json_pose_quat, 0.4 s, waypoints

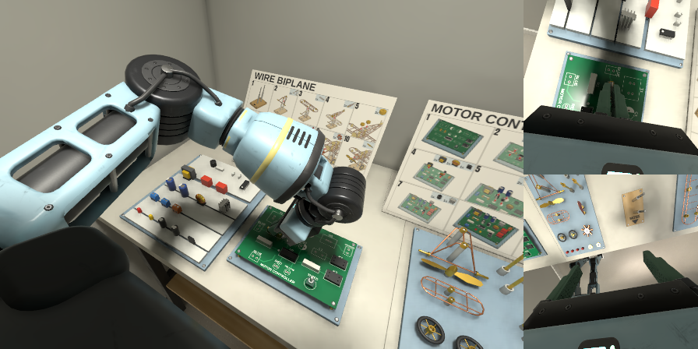R 414 -384 324, 0 0 -100, 0 -100 0, 110. L 472 189 36, 0 56 -83, 100 1 0, 4. Base. Head 31 41. Camera 173 44 491, 64 39 -66, 52 -85 0
{"right": {"position": [0.414, -0.384, 0.324], "rotation": [0.001, -1.000, 0.000, -0.001], "gripper": 0.110}, "left": {"position": [0.472, 0.189, 0.036], "rotation": [0.206, -0.673, -0.680, -0.208], "gripper": 0.004}, "base": [0.000, 0.000, 0.000], "head": [0.548, 0.720]}

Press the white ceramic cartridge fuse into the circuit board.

{"right": {"position": [0.413, -0.384, 0.324]}, "left": {"position": [0.472, 0.190, 0.038], "rotation": [0.205, -0.673, -0.680, -0.207], "gripper": 0.019}}
